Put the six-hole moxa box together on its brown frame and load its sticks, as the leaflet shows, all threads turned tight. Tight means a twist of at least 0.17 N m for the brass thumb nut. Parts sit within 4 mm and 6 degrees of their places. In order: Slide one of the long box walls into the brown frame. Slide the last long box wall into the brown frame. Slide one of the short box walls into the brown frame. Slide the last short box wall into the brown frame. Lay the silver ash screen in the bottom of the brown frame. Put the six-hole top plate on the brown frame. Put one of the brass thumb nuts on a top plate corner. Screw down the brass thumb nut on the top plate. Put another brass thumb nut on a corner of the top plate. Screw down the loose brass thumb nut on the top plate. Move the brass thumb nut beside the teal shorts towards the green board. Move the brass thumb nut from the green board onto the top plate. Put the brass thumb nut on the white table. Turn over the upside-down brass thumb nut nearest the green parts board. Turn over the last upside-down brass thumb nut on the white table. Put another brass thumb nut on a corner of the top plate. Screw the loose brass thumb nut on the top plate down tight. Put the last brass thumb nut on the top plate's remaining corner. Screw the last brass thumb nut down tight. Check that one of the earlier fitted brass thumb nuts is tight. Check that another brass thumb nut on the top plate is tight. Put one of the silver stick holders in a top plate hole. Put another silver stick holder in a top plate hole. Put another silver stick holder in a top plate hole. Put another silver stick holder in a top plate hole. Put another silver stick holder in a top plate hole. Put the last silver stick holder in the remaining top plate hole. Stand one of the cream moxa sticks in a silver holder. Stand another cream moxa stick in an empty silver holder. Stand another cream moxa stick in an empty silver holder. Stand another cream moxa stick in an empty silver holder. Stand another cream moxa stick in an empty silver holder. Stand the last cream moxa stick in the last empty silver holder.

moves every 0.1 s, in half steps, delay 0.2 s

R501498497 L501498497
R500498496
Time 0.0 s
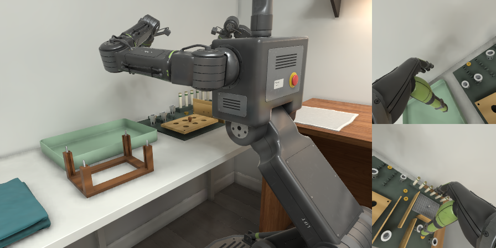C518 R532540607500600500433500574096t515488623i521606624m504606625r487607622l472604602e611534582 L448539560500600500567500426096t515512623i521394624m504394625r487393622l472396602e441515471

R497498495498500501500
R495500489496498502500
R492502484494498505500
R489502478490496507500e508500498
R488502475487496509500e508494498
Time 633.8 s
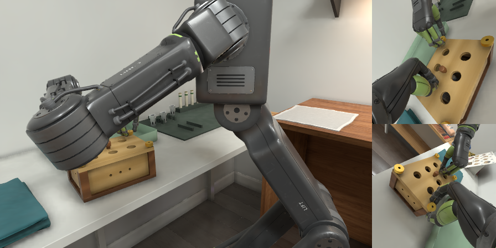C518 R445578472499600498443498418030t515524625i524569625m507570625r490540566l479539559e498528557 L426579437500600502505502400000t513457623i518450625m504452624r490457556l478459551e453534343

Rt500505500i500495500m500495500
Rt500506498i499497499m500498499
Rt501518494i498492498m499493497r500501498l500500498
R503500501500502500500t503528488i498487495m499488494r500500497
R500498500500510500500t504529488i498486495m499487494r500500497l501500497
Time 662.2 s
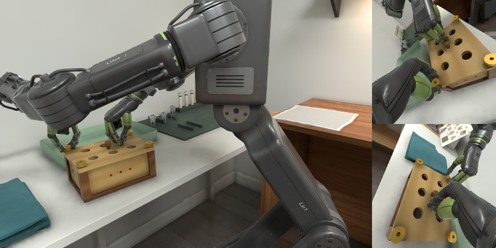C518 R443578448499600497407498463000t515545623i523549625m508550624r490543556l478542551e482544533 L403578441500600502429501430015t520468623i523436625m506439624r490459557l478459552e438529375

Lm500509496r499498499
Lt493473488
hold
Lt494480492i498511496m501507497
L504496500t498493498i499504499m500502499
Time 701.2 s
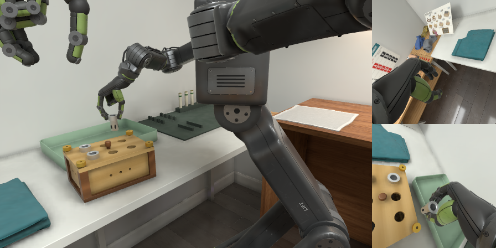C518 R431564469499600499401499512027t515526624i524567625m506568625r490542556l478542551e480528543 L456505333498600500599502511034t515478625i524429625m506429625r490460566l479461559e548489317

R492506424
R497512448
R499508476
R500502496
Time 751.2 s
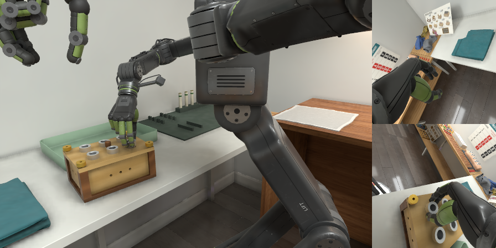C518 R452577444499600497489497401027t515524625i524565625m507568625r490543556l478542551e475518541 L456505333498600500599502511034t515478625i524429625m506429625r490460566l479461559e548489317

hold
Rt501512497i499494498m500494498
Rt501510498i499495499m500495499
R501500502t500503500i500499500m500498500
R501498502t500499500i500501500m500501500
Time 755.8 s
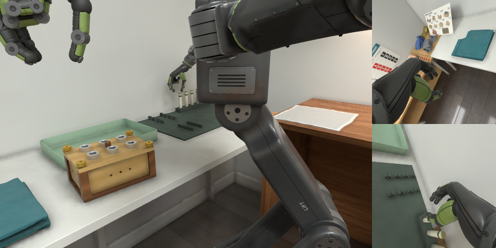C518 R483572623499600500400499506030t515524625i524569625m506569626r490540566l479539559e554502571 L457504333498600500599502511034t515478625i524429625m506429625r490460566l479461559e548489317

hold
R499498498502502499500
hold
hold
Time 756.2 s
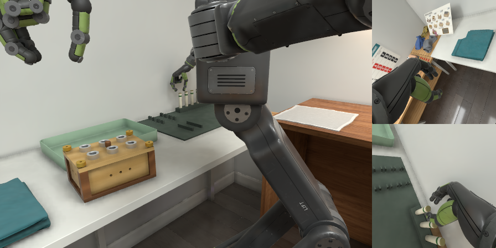C518 R485573632499600500401499513030t515524625i524569625m506569626r490540566l479539559e549503572 L457504333498600500599502511034t515478625i524429625m506429625r490460566l479461559e548489317

hold
hold
R496498497
R494498496
hold
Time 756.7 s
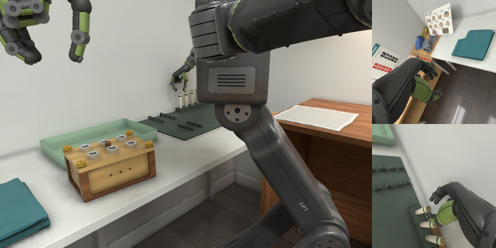C518 R485573631499600501401499514030t515524625i524569625m506569626r490540566l479539559e550503572 L457504333498600500599502511034t515478625i524429625m506429625r490460566l479461559e548489317

hold
hold
R500508500
R500520500
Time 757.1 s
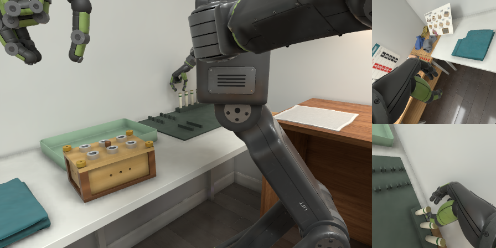C518 R485573631499600501401499514030t515524625i524569625m506569626r490540566l479539559e550503572 L457504333498600500599502511034t515478625i524429625m506429625r490460566l479461559e548489317

R500530500
R499534498
R499536498
R497532499501500502500
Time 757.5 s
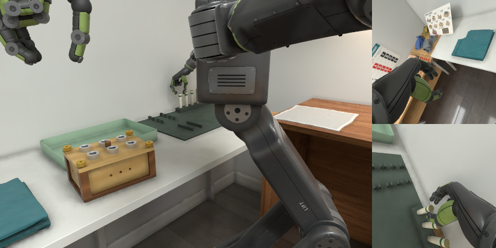C518 R485578631499600501401499514030t515524625i524569625m506569626r490540566l479539559e548504572 L457504333498600500599502511034t515478625i524429625m506429625r490460566l479461559e548489317

R499518498
R499504498
hold
Rt500506500i500495500m500494500
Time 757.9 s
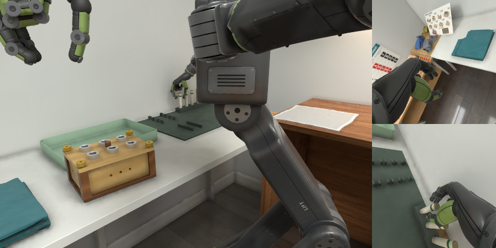C518 R485584631498600501401498514030t515524625i524569625m506569626r490540566l479539559e545506572 L457504333498600500599502511034t515478625i524429625m506429625r490460566l479461559e548489317

hold
Rt500506500i500494500m500494500
Rt500505500i500494500m500494500
Rt500505500i500494500m500494500
Rt500505500i500494500m500494500
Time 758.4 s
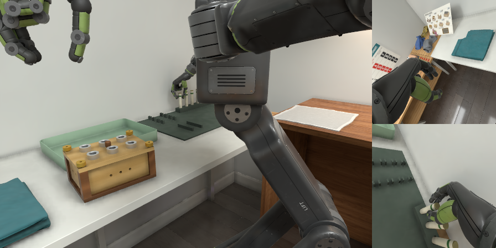C518 R485584631498600501401498514017t515530625i524563626m506562626r490540566l479539559e545506572 L457504333498600500599502511034t515478625i524429625m506429625r490460566l479461559e548489317

Rt500500499i500494500m500499499
Ri500494500
Rt500507498i500498499m500496498
Rt501513497i499498498m500494498r500500498l500500499
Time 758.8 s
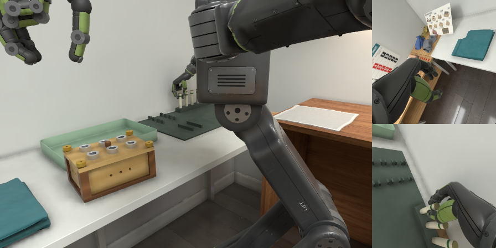C518 R485584631498600501401498514012t515531625i524557626m507560626r490540566l479539559e545506572 L457504333498600500599502511034t515478625i524429625m506429625r490460566l479461559e548489317

Rt501513497m499494498r500500497l500500497
Ri499497499m499493498r500500497
Ri499496499r500500497l501500497
Rr500500497
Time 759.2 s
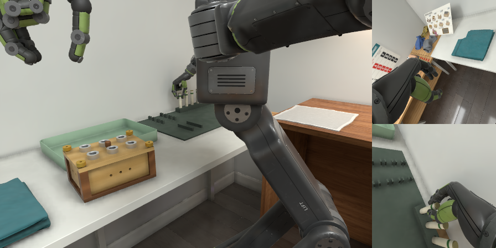C518 R485584631498600501401498514010t516533624i524557625m506559626r490540564l479539557e545506572 L457504333498600500599502511034t515478625i524429625m506429625r490460566l479461559e548489317

Ri499495498r500500497l501501498
R498496501r500500497l500500498
R498476501t500511497l500500498
R496456495t500512497m500493497r500501497l500500498
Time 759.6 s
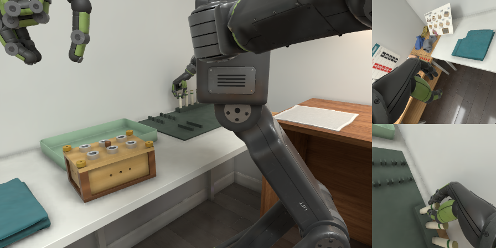C518 R485584631498600501401498514010t516533624i524557625m506559626r490540560l479540555e545506572 L457504333498600500599502511034t515478625i524429625m506429625r490460566l479461559e548489317

R487456473m500492497l500501498
R471464450
R458470429r500501499l500501499
R451476413t501513496m500492496l500501499
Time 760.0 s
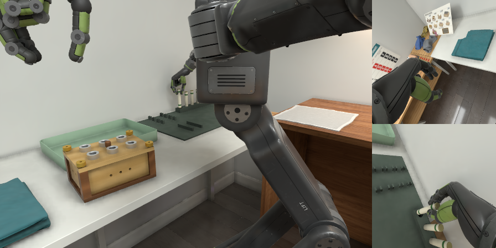C518 R483576627498600501401498514010t515533625i524556625m506559626r490541557l479540552e550503572 L457504333498600500599502511034t515478625i524429625m506429625r490460566l479461559e548489317

R446480404t501514496r500501499e529496495
R446482404m499491496r499501499e521500497
R449482405r499501499e511498499
R451482404e503496501
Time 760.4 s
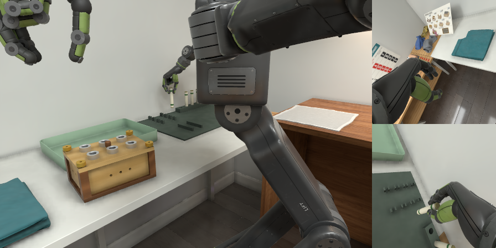C518 R472571608498600501401498514010t515533625i524556625m507559626r490542556l478541551e558501570 L457505333498600500599502511034t515478625i524429625m506429625r490460566l479461559e548489317

R452484403e495500503
R452484401
R452484403
R454486402
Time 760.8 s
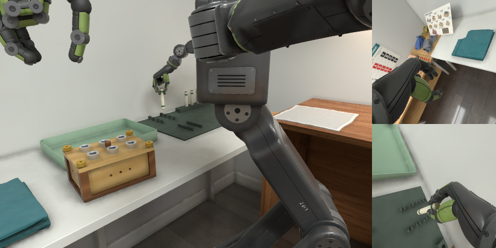C518 R462567587498600501401498513009t516533625i524557625m506559626r490543556l478541551e559500570 L457505333498600500599502511034t515478625i524429625m506429625r490460566l479461559e548489317

R456486401497500499500
R458484400
R459486402
R460486401
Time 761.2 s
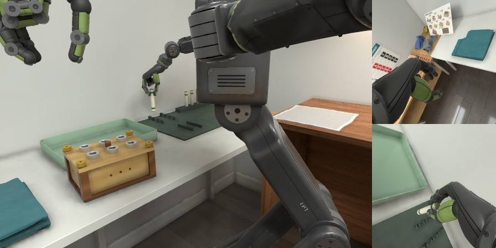C518 R452564565498600499401498513009t516533625i524557625m506559626r490543556l478541551e553501571 L457505333498600500599502511034t515478625i524429625m506429625r490460566l479461559e548489317

R460486400500500500500
R461486399e425504506
R464488400e417502498
R463486402e409510491
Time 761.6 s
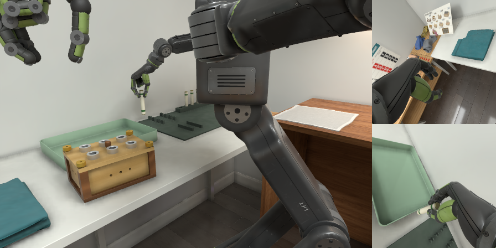C518 R444561542498600499401498513009t516533625i524557625m506559626r490543556l478541551e540504573 L457505333498600500599502511034t515478625i524429625m506429625r490460566l479461559e548489317

R464488400e404510487
R465486397t499513496i499495498m500491496e397512477
R468486398e395508467
R469490397e396504460
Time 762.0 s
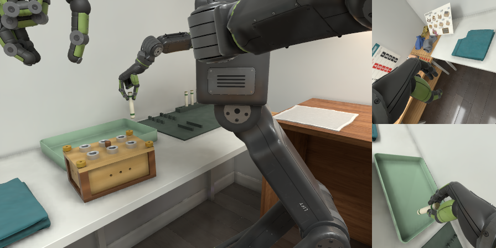C518 R436558520499600499401499513009t516533625i524557625m506559626r490543556l478541551e520505571 L457505333498600500599502511034t515478625i524429625m506429625r490460566l479461559e548489317

R469488397
R470488399
R470488399
R473488395
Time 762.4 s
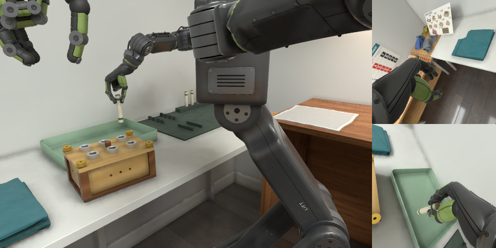C518 R430556497499600499401499513009t515533625i524556625m506559626r490543556l478541551e497507562 L456505333498600500599502511034t515478625i524429625m506429625r490460566l479461559e548489317

R474490397e416498419
R475490399e424494413
R477490398e432494411
R477492398e441498407
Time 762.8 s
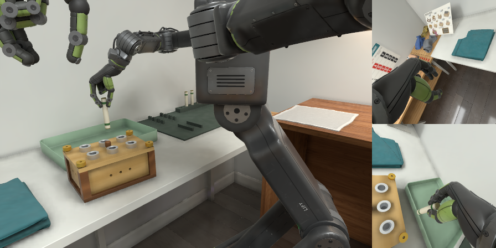C518 R424554473500600499401500513009t515533625i524556625m506559626r490543556l478541551e477508546 L456505333498600500599502511034t515478625i524429625m506429625r490460566l479461559e548489317

R479494399e449500405
R480494401499500503500e457498403
R485500418e470500421
R489502441
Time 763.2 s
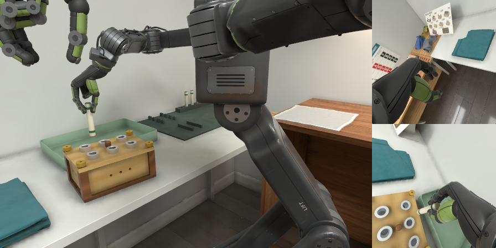C518 R419553450500600499401500513009t515533625i524556625m506559626r490543556l478541551e464507526 L456505333498600500599502511034t515478625i524429625m506429625r490460566l479461559e548489317

R495502471
R499500494
hold
hold
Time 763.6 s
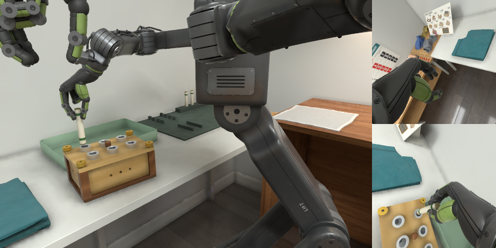C518 R416553439499600499401500513009t515533625i524556625m506559626r490543556l478541551e459507513 L456505333498600500599502511034t515478625i524429625m506429625r490460566l479461559e548489317

hold
hold
R504498503
R506498504
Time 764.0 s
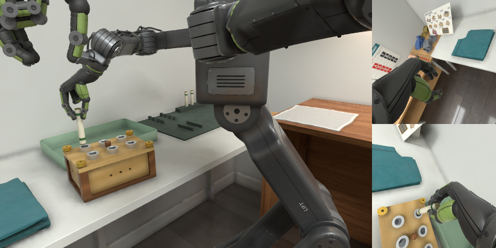C518 R416553439499600498401499513009t515533625i524556625m506559626r490543556l478541551e459507513 L456505333498600500599502511034t515478625i524429625m506429625r490460566l479461559e548489317

hold
hold
hold
R503502501503500501500
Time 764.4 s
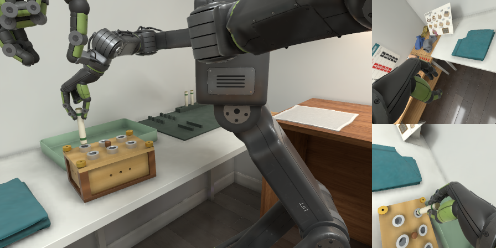C518 R417553439499600498401499513009t515533625i524556625m506559626r490543556l478541551e459507513 L456505333498600500599502511034t515478625i524429625m506429625r490460566l479461559e548489317

R504506498505500502500
R504508498505500502500
R503510501
R501514502
R502516504
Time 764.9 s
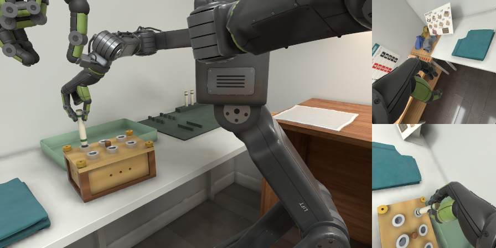C518 R417555439498600502401498513009t515533625i524556625m506559626r490543556l478541551e459508511 L456505333498600500599502511034t515478625i524429625m506429625r490460566l479461559e548489317

hold
hold
R500498500
hold
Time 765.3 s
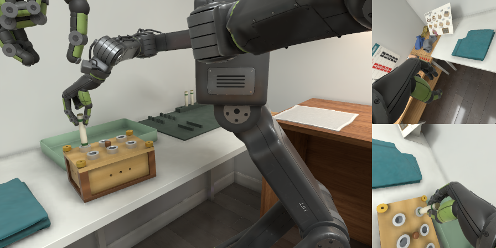C518 R418558439498600502401498513009t515533625i524556625m506559626r490543556l478541551e459509512 L456505333498600500599502511034t515478625i524429625m506429625r490460566l479461559e548489317

R501500502
R504514503
R504530503
R501538502
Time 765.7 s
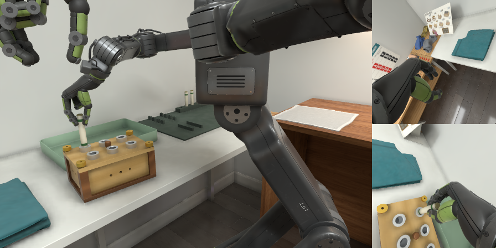C518 R417558439498600502401498513009t515533625i524556625m506559626r490543556l478541551e459509511 L456505333498600500599502511034t515478625i524429625m506429625r490460566l479461559e548489317

R501538502
R501530502
R501522502e500506496
hold
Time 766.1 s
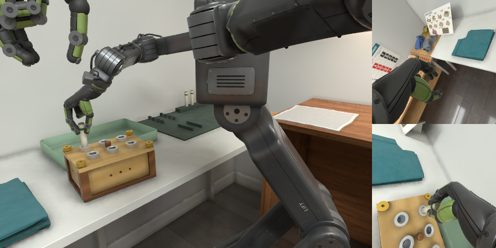C518 R417566439498600502401498513009t515533625i524556625m506559626r490543556l478541551e460514511 L456505333498600500599502511034t515478625i524429625m506429625r490460566l479461559e548489317

R503500501
hold
R501500502
Rt500510497i499497499m500493497
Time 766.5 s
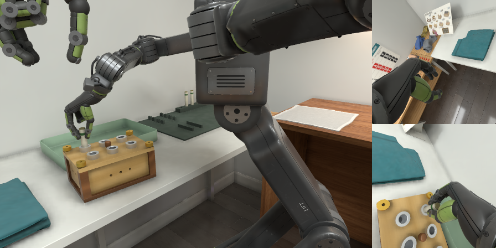C518 R417569439498600501401498513009t515533625i524556625m506559626r490543556l478541551e460515511 L456505333498600500599502511034t515478625i524429625m506429625r490460566l479461559e548489317

R501498502t500503499i500499500m500498499
R501496502t500499500i500501500m500501500
R501496502t500497500i500503500m500503500
Rt500495500i500505500m500505500
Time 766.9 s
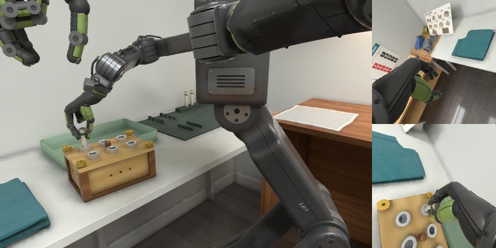C518 R417569439498600502401498513010t515533625i524557625m506559626r490543556l478541551e460515511 L456505333498600500599502511034t515478625i524429625m506429625r490460566l479461559e548489317

Rt500492499i500511500m500510499r500500503l500500503
Rt500495499i500508500m500507499r500499504l500499503
Rt500498500i500505500m500503499r500498507l501498506
R501494502r500499504l500499504
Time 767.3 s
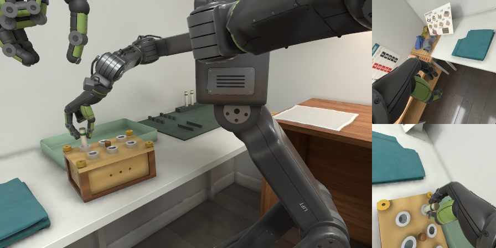C518 R417568439498600502401498513022t515527625i524563625m506565626r490542557l478541551e460515511 L456505333498600500599502511034t515478625i524429625m506429625r490460566l479461559e548489317

R501470502m500499500r500501503l500500503
R502448508t500499500i500502500m500501500r500500502l500500502
R509454540m500501500r500500502
R516472577500502500500e519480571
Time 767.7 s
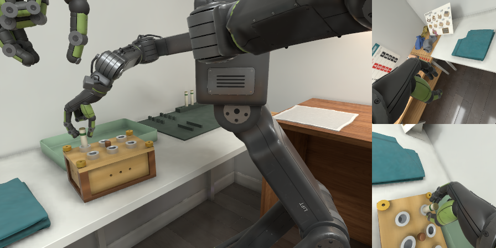C518 R417564439498600501401498513028t515525625i524567625m506568625r490542563l478540557e459512512 L456505333498600500599502511034t515478625i524429625m506429625r490460566l479461559e548489317

R520486599r500500501l501500501e531484590
R521494606500502500500r500499501
R522500605499504498500
R522500603r500499501l500499501
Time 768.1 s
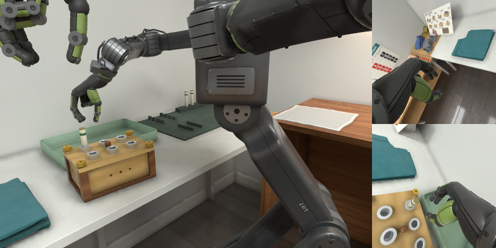C518 R420559453498600501401498513030t515524625i524569625m506569625r490541565l478540559e463509525 L456505333498600500599502511034t515478625i524429625m506429625r490460566l479461559e548489317

R524502604500502500500e564492585
R524502604500502500500
R524502604500502500500
R527504605500504500500
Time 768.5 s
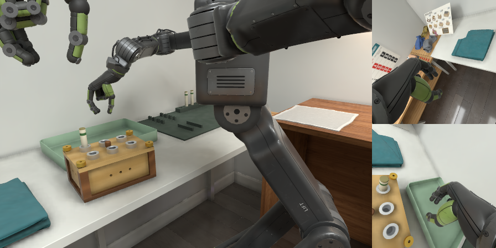C518 R425559476498600501401498516030t515524624i524569625m506569625r490540566l478539560e476509545 L456505333498600500599502511034t515478625i524429625m506429625r490460566l479461559e548489317

R529502604
R528504602499502498500e592486555
R531504603499502498500
R531504603500504500500
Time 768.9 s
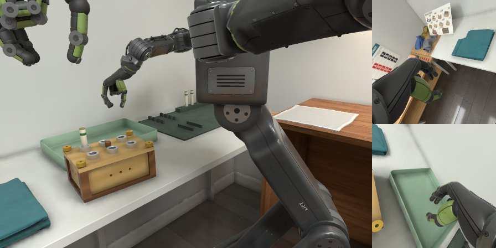C518 R430560499497600501402497518030t515524624i524569625m506569625r490540566l478539560e495508561 L456505333498600500599502511034t515478625i524429625m506429625r490460566l479461559e548489317

R532504602
R532506602500502500500
R532506602499504498500
R534506601
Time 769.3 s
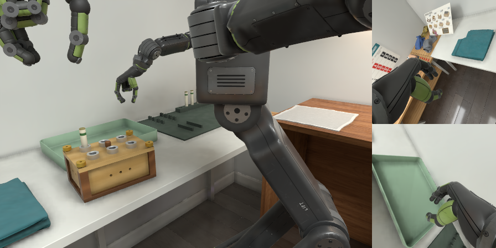C518 R436561521497600501402497520030t515524624i524569625m506569625r490540566l478539560e517506570 L457505333498600500599502511034t515478625i524429625m506429625r490460566l479461559e548489317

R536506600500502500500
R538506600500504500500
R538506600
R539506597500502500500
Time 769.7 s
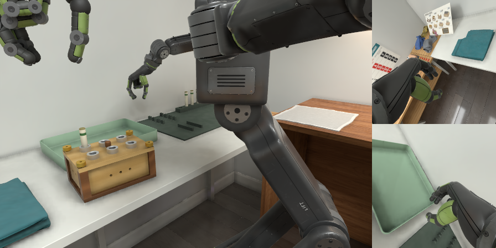C518 R444562544497600501402497522030t515524624i524569625m506569625r490540566l478539560e537504573 L457505333498600500599502511034t515478625i524429625m506429625r490460566l479461559e548489317

R540506599500504500500
R541506598
R542508595499502498500
R545508596499504498500e537496493
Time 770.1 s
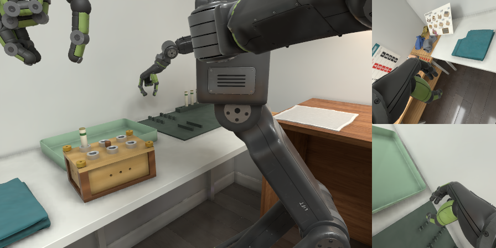C518 R452564566497600501403497524030t515524624i524569625m506569625r490540566l478539560e551502571 L457505333498600500599502511034t515478625i524429625m506429625r490460566l479461559e548489317

R545508596e532500493
R546508593500502500500e526500494
R548508592500504500500e518498496
R549508592e512500497
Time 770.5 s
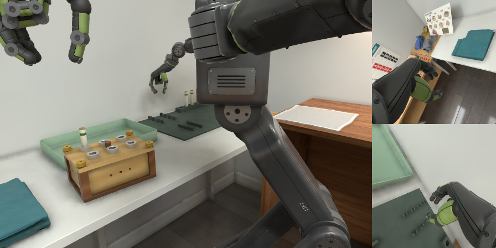C518 R462566588498600501404497527030t515524624i524569625m506569625r490540566l478539560e559501569 L457505333498600500599502511034t515478625i524429625m506429625r490460566l479461559e548489317

R551508591502502499500
R552508588502502499500
R555510589499504498500
R554510587
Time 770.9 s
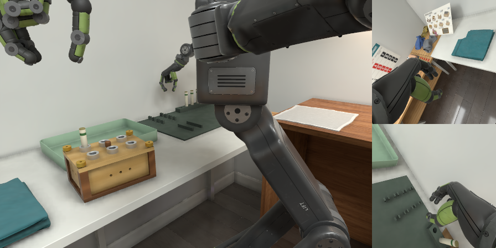C518 R473568608497600501404497529030t515524624i524569625m506569625r490540566l478539560e562501568 L457505333498600500599502511034t515478625i524429625m506429625r490460566l479461559e548489317

R556510586502502499500
R554510583502504499500
R544510567
R533510549
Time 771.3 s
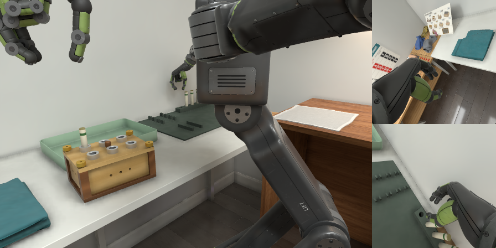C518 R486570628498600501405498532030t515524624i524569625m506569625r490540566l478539560e559502570 L457504333498600500599502511034t515478625i524429625m506429625r490460566l479461559e548489317

R519506524
hold
hold
R497496499
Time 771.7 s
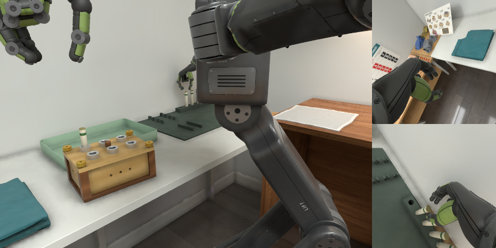C518 R494573640499600501406498533030t515524624i524569625m506569625r490540566l478539560e552503571 L457504333498600500599502511034t515478625i524429625m506429625r490460566l479461559e548489317

hold
R497500499
R495508498
R493518499
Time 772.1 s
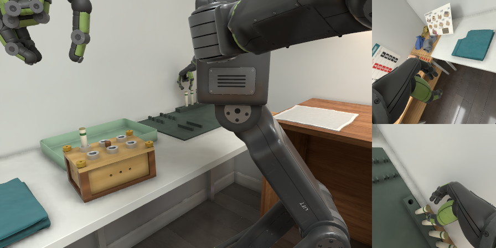C518 R494573640499600501406499533030t515524624i524569625m506569625r490540566l478539560e552503571 L457504333498600500599502511034t515478625i524429625m506429625r490460566l479461559e548489317

R495528498
R499534498
R499534498
R497532499
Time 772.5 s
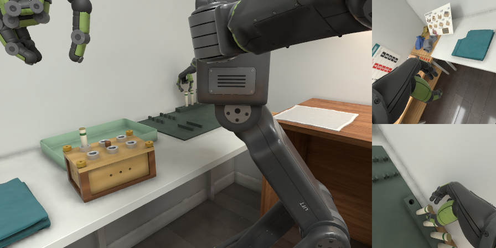C518 R494577640499600501406499533030t515524624i524569625m506569625r490540566l478539560e550504572 L457504333498600500599502511034t515478625i524429625m506429625r490460566l479461559e548489317

R497520499
hold
hold
Rt500505500i500496500m500495500
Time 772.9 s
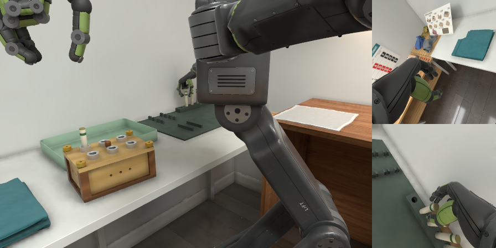C518 R493584640499600501406499533030t515524624i524569625m506569625r490540566l478539560e546506572 L457504333498600500599502511034t515478625i524429625m506429625r490460566l479461559e548489317

hold
Rt500505500i500496500m500495500
Rt500505500i500496500m500495500
Rt500504500i500496500m500495500
